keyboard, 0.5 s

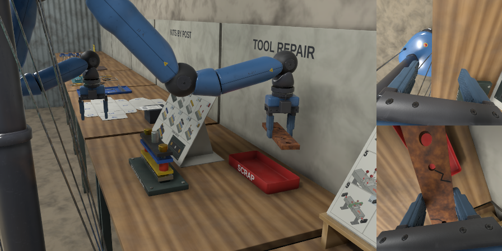R 290 369 1107, 0 100 0, 100 0 5, 54. L -381 398 1428, 0 100 0, 97 0 24, 80. Base. Camera 569, 0 29 96, 100 0 0

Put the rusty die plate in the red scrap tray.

R> x10 B -32 -12 14.3
